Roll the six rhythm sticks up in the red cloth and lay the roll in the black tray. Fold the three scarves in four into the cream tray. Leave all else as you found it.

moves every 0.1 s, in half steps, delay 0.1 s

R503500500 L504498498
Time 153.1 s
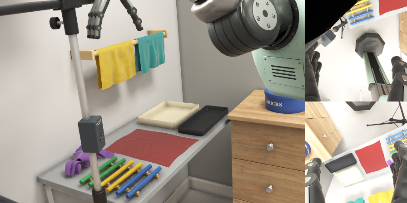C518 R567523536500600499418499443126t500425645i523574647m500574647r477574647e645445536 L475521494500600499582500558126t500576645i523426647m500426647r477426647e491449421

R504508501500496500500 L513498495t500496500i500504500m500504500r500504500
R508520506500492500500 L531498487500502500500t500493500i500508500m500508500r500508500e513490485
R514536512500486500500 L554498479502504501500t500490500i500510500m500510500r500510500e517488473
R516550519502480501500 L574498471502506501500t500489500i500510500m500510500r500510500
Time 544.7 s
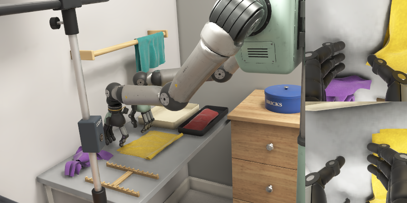C518 R475648626489599508582514445039t500470645i523528647m500528647r477528647e567582595 L448649590489599508583514445040t500530645i523472647m500472646r477472647e514581517

R498470503 L499474502
R499472502 L499474502
R497476500 L497478500
R499484502 L497484500
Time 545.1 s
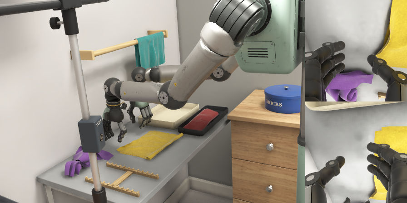C518 R474643626488599508582514445039t500470645i523528647m500528647r477528647e567581595 L448644591489599508583514445040t500530645i523472647m500472646r477472647e513580517

R500490500
hold
hold
hold
hold
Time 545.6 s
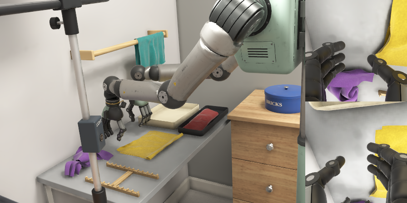C518 R474642627489599508582514445039t500470645i523528647m500528647r477528647e566581595 L447643591489599508583514445040t500530645i523472647m500472646r477472647e513580518

hold
Le488492499
Le481490496
L501496498e476486495
Le474482499
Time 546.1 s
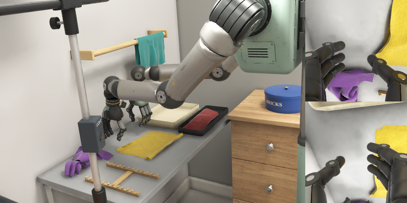C518 R474642627489599508582514445039t500470645i523528647m500528647r477528647e566581595 L447643591488599507583514445040t500530645i523472647m500472646r477472647e511579517

Le473478500
Le472474502
Le470472504
Le468468504
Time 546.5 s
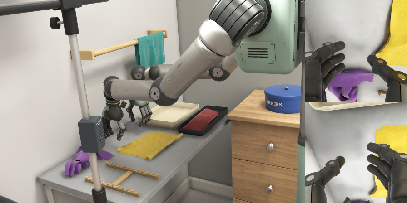C518 R474642627489599508582514445039t500470645i523528647m500528647r477528647e566581595 L447643591488599507583514445040t500530645i523472647m500472646r477472647e506576516

L503498500e468464507
L503496500e469460510
R508498496500504500500 L504496498501496498500e477468508
R515496489497510500500 L507494497501490498500e490482510
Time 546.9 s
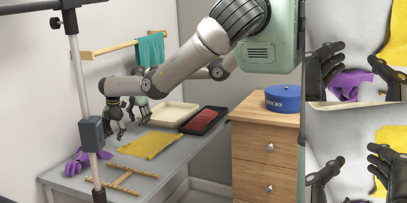C518 R474642626489599508582514444039t500470645i523528647m500528647r477528647e567581595 L447643591488599507583514446040t500530645i523472647m500472646r477472647e499569517

R525494481497518500500 L511492498500482497500
R536490474497526500500 L514488500501474496500
R542490471496530499500 L516488502502470494500
R544490470496532499500 L516490502501468496500
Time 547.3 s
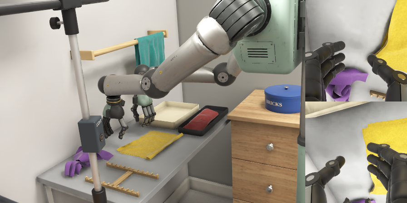C518 R480641622490599508573513432040t500470645i523528647m500528647r477528647e571586592 L449642591490599506591512459040t500530645i523472647m500472646r477472647e500569517

R542490468496532499500 L516490502501468496500
R542490468496530499500 L516490502501468496500
R541490470496532499500 L516490502499470494500
R542492471496532499500 L516492502499470494500
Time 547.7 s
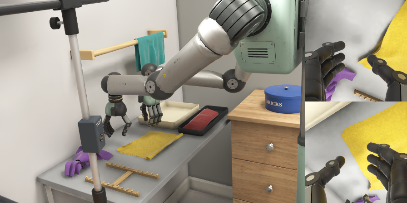C518 R489639615491599507554511417039t500470645i523528647m500528647r477528647e579592586 L452640592492600504598508483040t500530645i523472647m500472646r477472647e503571519

R539492469494530501500 L515492503501468496500
R536494467494532501500 L518494503501468496500
R531496466496532499500 L519494501501468496500
R526498467497530498500 L520498502500470497500
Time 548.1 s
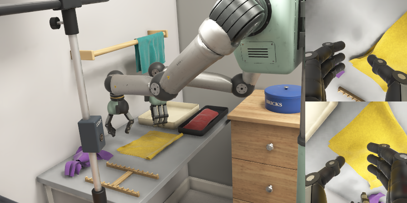C518 R497638608492600505532508406039t500470645i523528647m500528647r477528647e586597582 L455639593495600503600504507040t500530645i523472647m500472646r477472647e507573520

R517500468496530499500 L523500506500470497500
R512504469496532499500 L523500506498470499500
R510506468497532500500 L524502505497468498500
R510506465498530499500 L525502506498468496500
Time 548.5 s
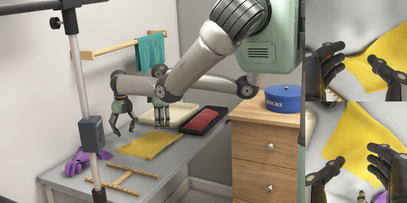C518 R500638601493600504509505401039t500470645i523528647m500528647r477528647e590599580 L460639594497600501595503530040t500530645i523472647m500472646r477472647e511575521

R508506464497530500500 L527504507498468496500
R507506466497532500500 L527506507498468499500
R507506466497532500500 L527506507498470499500
R508506464497532500500 L529506508498470496500
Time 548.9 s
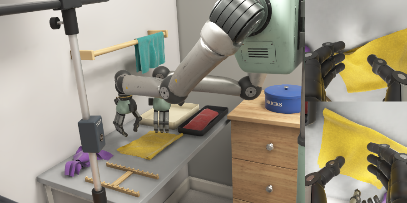C518 R502640594494600505485504401039t500470645i523528647m500528647r477528647e592600580 L465641596499600499585501552040t500530645i523472647m500472646r477472647e514577523

R508506464496532499500 L527506507498468496500
R507506466496530499500 L525508506498468499500
R506506467497530500500 L524508505498470499500
R508508471497532500500 L519506504498470496500
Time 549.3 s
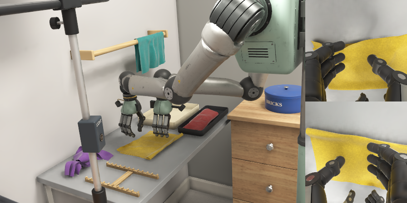C518 R503642586495600503462501408039t500470645i523528647m500528647r477528647e594600579 L471643598502600498570500571040t500530645i523472647m500472646r477472647e518578524

R507510476498528499500 L519508504500472497500
R505512479498518499500 L517512504498480499500
R503518482499512502500 L515518503498488499500e494492505
R502526487 L512524501e489490505
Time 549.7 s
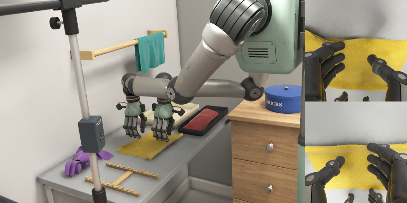C518 R504644581496600503446500416039t500470645i523528647m500528647r477528647e594600578 L474645599504600497556500583040t500530645i523472647m500472646r477472647e520579525

R502526494 L507526497
R501518498 L503518500
R503512500 L501512498
hold
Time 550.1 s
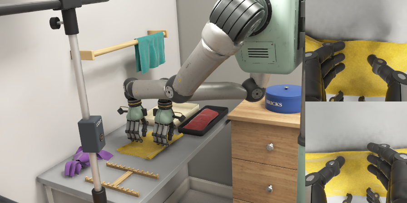C518 R504650580495600503444500417039t500470645i523528647m500528647r477528647e595601576 L475650599505600497555500583040t500530645i523472647m500472646r477472647e519578525

R501500498
hold
hold
R499502502 L502502501
R496508502 L499504504
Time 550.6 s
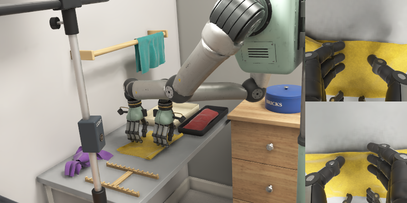C518 R504650580495600503445500417039t500470645i523528647m500528647r477528647e596601576 L475651599505600497555500583040t500530645i523472647m500472646r477472647e519578525

R496510502 L498504506
R496508502 L499504504
L499502502
L501500498
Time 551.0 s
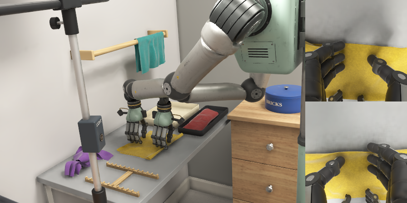C518 R503652581495600503445500417039t500470645i523528647m500528647r477528647e595601576 L475652601505600497555500583040t500530645i523472647m500472646r477472647e517575527

hold
R503500500
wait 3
R501500498 L502500497
R501502498 L502502497
